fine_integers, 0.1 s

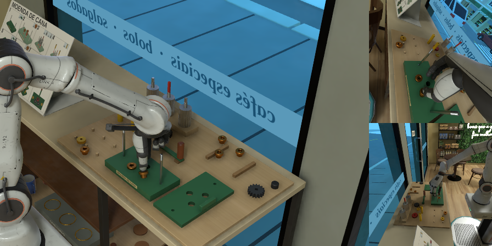R 514 4 72, 0 0 -100, 65 76 0, 39, tips 23 39 176, 34 99 178, 9 99 178, -14 57 94, -30 56 84. Base. Camera -379 -1063 1176, 58 58 -57, 73 -68 5
51407,433,7232,-10798,-29470,-24,3873,2264,3869,17589,3377,9872,17814,891,9873,17770,-1419,5719,9375,-3006,5555,8426,0,0,0

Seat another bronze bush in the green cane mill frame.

51243,30,7179,-10765,-29483,7,4726,2064,2969,17689,3373,9817,17813,888,9921,17850,-1423,5718,9390,-2987,5576,8393,-7,1,2
